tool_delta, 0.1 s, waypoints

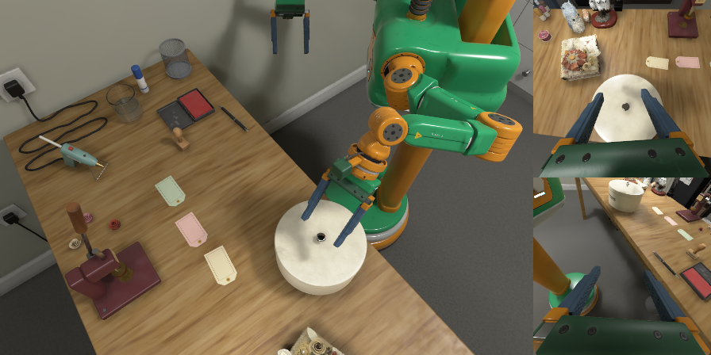R 45 712 862, 1 58 -81, -99 -10 -8, 80. L 87 657 282, -42 79 -44, -72 1 70, 70. Camera 838, -3 86 52, 100 3 0

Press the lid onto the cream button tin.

R500501501 L532497481500501500500
